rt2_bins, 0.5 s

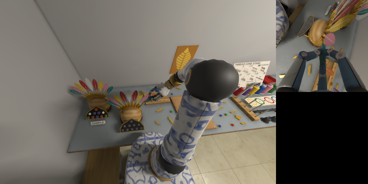R 411 8 1092, 2 64 -77, 100 -1 2, 0, tips 0 -5 145, 4 6 144, -4 5 145. Base. Camera 18 142 1610, 67 -7 -74, -11 -99 0

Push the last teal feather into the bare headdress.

0 129 131 124 128 128 128 147 128 128 128 128 128 128 128 128 128 128 128 128
